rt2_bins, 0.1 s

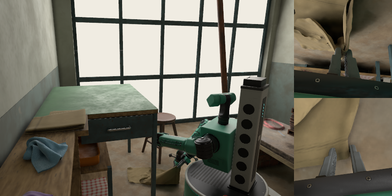R 538 -153 17, 27 26 -93, 63 -78 -4, 27. L 411 -35 185, 48 42 -77, -65 76 0, 8. Base. Camera -441 1444 1225, 62 -75 -25, -77 -64 1

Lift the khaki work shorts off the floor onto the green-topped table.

0 127 129 128 128 128 128 216 128 128 128 128 128 128 245 128 128 128
